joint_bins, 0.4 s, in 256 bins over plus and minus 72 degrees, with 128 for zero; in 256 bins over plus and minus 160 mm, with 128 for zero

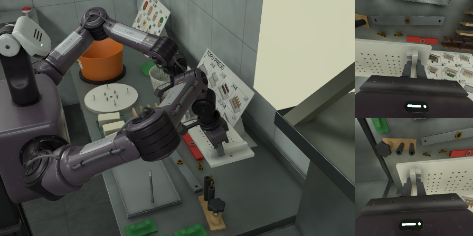R joints 124 28 -116 92 -72 14 154, 590 -139 214, 28 0 -96, 1 100 0, 13. L joints 122 23 -113 89 -73 14 155, 592 100 214, 29 0 -96, 1 100 0, 13. Torso joints 721. Base. Camera 149 -966 1008, 28 77 -58, 93 -36 -2

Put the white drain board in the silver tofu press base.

127 127 127 125 129 128 126 0 127 126 127 125 128 129 127 0 128 56 158 128
